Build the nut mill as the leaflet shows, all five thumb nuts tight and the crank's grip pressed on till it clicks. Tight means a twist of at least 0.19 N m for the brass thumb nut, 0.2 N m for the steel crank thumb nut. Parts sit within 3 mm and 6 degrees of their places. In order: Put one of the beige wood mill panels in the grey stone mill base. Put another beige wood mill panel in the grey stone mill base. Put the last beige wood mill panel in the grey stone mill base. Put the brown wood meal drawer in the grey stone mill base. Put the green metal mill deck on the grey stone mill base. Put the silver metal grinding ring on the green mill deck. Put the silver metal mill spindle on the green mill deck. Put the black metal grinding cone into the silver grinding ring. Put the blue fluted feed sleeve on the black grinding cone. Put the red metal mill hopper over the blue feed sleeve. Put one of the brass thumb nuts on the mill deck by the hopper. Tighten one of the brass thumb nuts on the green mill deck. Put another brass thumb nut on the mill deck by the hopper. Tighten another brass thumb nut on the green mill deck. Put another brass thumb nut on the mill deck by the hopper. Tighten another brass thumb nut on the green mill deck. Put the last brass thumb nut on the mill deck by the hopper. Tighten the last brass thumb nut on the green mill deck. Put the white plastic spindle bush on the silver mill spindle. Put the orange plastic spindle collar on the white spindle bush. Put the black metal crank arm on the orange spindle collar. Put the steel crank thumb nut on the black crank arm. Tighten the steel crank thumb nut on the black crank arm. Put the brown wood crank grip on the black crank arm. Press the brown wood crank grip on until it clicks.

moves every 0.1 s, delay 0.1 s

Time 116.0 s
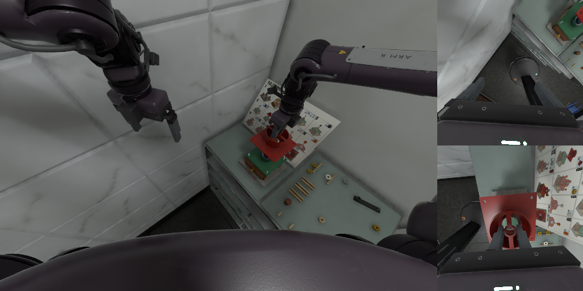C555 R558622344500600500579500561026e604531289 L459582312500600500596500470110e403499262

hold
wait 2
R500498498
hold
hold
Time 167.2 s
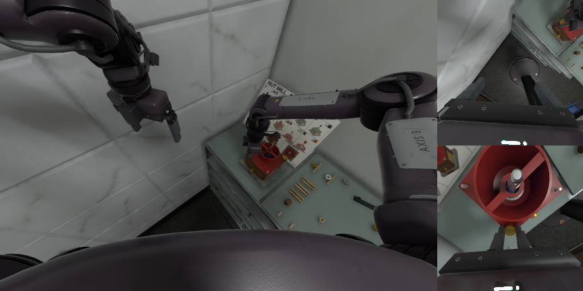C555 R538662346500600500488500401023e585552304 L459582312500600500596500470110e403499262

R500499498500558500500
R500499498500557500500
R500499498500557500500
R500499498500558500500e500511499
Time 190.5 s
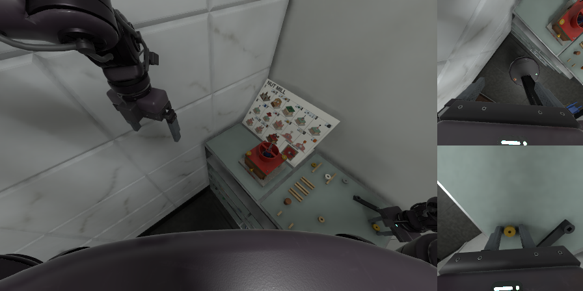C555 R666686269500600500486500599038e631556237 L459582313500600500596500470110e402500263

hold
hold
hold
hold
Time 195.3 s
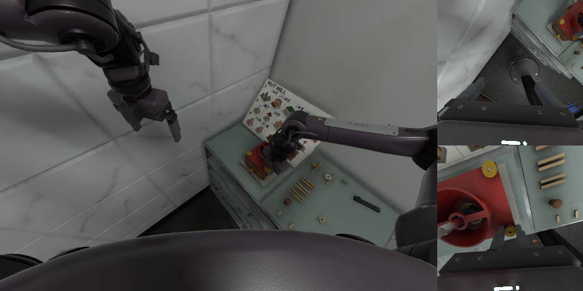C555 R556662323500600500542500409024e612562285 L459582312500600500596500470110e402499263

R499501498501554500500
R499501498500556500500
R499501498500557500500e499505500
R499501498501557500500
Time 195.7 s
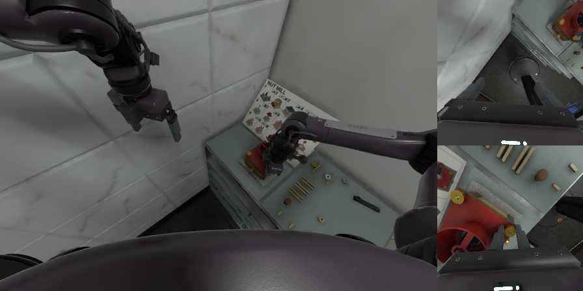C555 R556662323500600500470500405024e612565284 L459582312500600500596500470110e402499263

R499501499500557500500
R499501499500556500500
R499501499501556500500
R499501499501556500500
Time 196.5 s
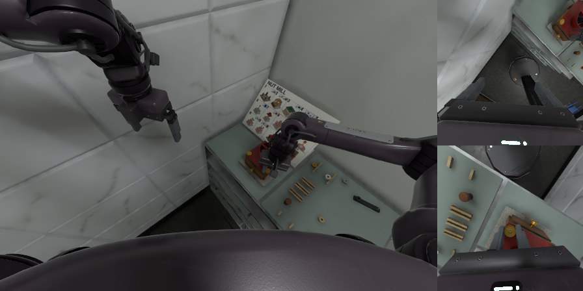C555 R556662322500600500409500542024e613569283 L459582312500600500596500470110e403499263

R500501500500556500500
R500501500500556500500
R500501500500556500500e498498503
R500501500500557500500
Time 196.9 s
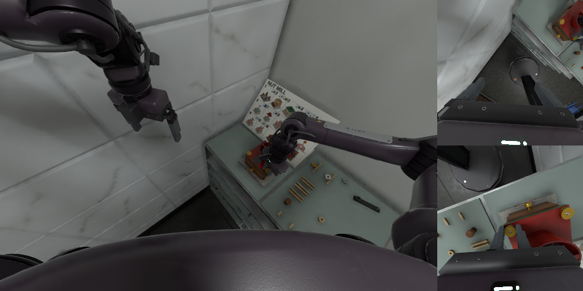C555 R555662323500600500471500596024e613570283 L459582312500600500596500470110e403499263

R500501500500557500500
R501501499500557500500e498503501
R501501499500556500500e498497503
R501501499500556500500
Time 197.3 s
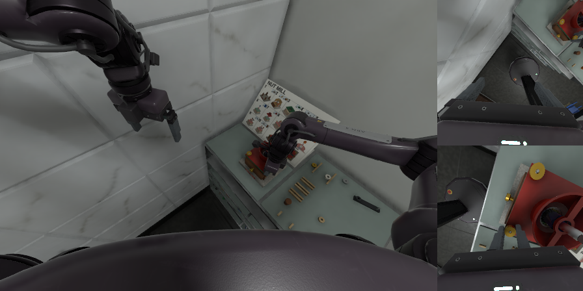C555 R555662323500600500553500585024e612570283 L459582312500600500596500470110e403499263

R501501499500556500500
R501501499500557500500e499504500
R501501498500557500500
R500501498500552500510
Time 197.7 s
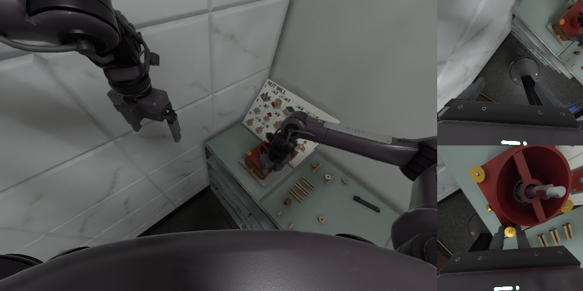C555 R556662323500600500599500517024e613570283 L459582312500600500596500470110e403499263

R500501498500532500500
R500501498500512500500
hold
hold
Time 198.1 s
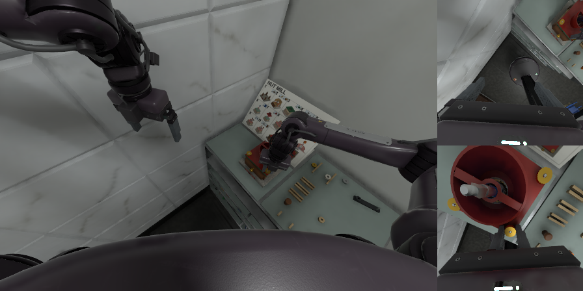C555 R556662323500600500594500467030e613572282 L459582312500600500596500470110e402499263

hold
R499499499500496500500
R499498498500476500500
R499498498500454500500
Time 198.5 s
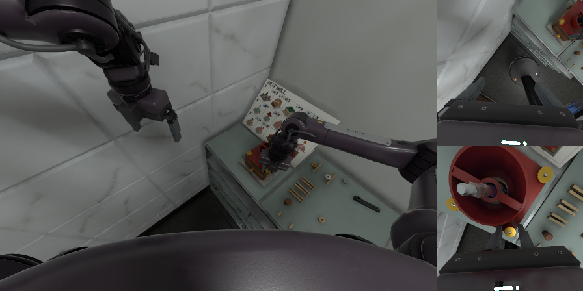C555 R556662323500600500595500469034e613572282 L459582312500600500596500470110e402499263

R499499498500445500500e499493504
R499499499500443500500
R500498499500442500500
R500498498500443500500
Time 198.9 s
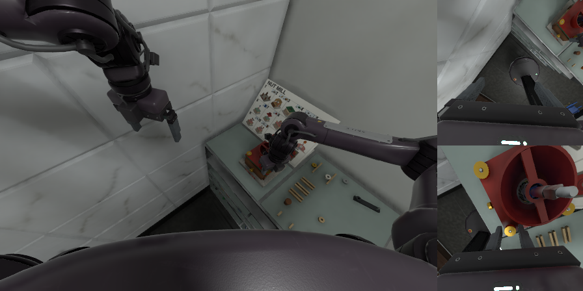C555 R556662323500600500590500544034e613569283 L459582312500600500596500470110e402499263

R500499498500443500500e499492504
R500499499500443500500
R499499500500443500500
R500500499500443500500
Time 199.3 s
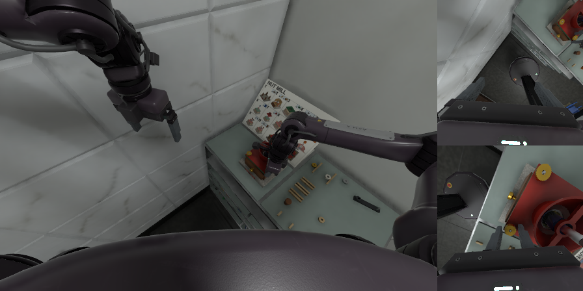C555 R556662323500600500525500597034e612566284 L459582312500600500596500470110e402499263

R500499499501443500500
R500499499501443500500e498492504
R499499499500443500500
R499499498500442500500
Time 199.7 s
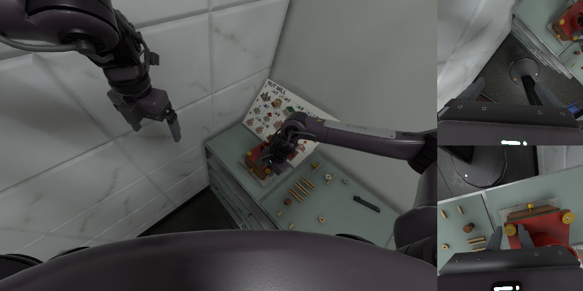C555 R556662323500600500442500581034e612564285 L459582312500600500596500470110e402499263

R499499498500443500500
R500499499500443500500
R500499499500443500500e496493505
R500500499500443500500
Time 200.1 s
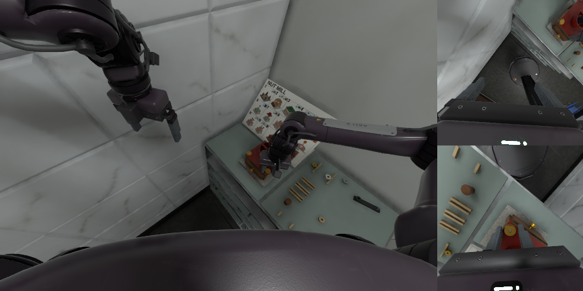C555 R556662323500600500400500508034e612562286 L459582312500600500596500470110e403499263

R499499499500443500500
R500499499500443500500
R499499499500442500500e496492505
R499499499500442500500
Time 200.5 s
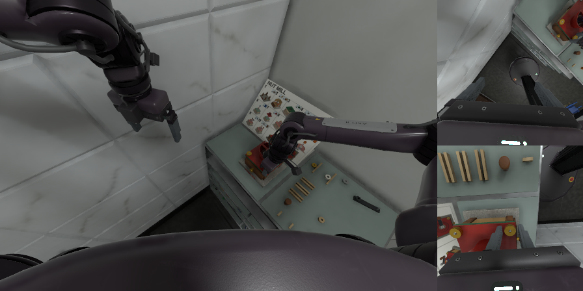C555 R556662322500600500429500429034e611559287 L459582312500600500596500470110e403499263

R500499499500443500500
R500499499500443500500e497491504
R500500499500443500500
R499499499500447500466
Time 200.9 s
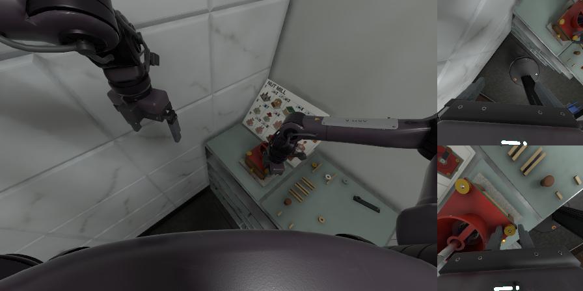C555 R556662322500600500509500400034e610555288 L459582312500600500596500470110e402499263

R500499499500467500500
R500499499500488500500
hold
hold
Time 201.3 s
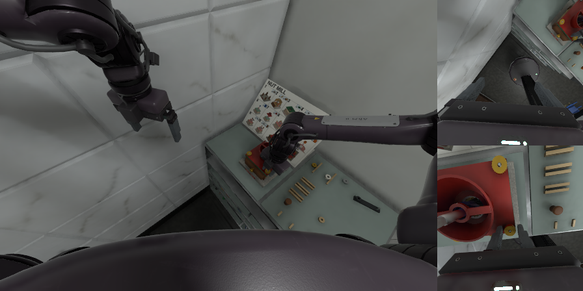C555 R556662323500600500557500418025e609553289 L459582312500600500596500470110e403499263

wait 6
R500499498
hold
hold
R500499499500524500500
R500499499500549500500e500506500
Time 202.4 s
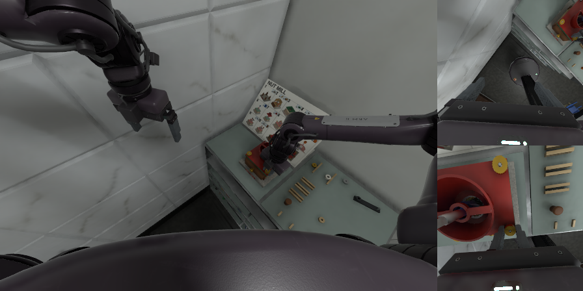C555 R556662322500600500553500415024e609553289 L459582312500600500596500470110e403499262

R500499499500557500500
R500499499500557500500
R500499499500557500500
R500499499500557500500
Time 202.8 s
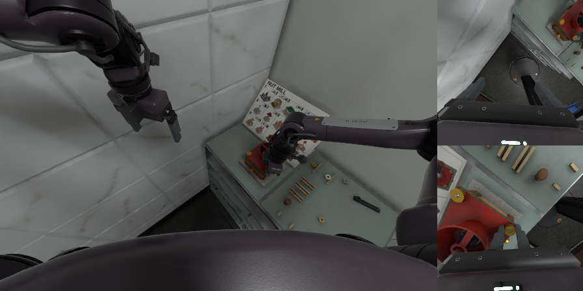C555 R556662322500600500471500404024e610557288 L459582312500600500596500470110e402499263

R500499499500557500500e501505499
R500499499500557500500
R500499499500557500500
R500499499500558500500
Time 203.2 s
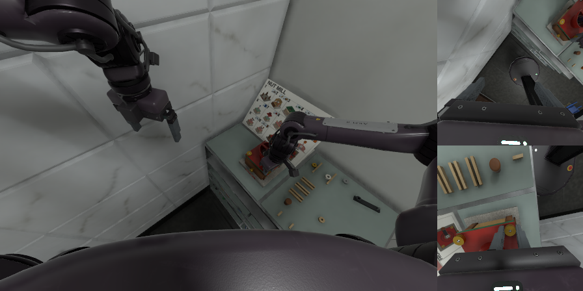C555 R556662322500600500408500460024e611559286 L459582312500600500596500470110e403499262

R500499499500558500500e500506499
R501499499500557500500
R501499499500557500500
R501499499500557500500
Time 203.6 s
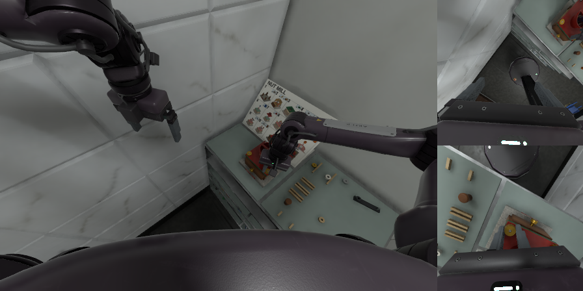C555 R556662322500600500411500545024e612563285 L459582312500600500596500470110e403499263

R501500499501557500500e499504500
R501500499500557499500
R501499499500557500500
R501499499500557500500
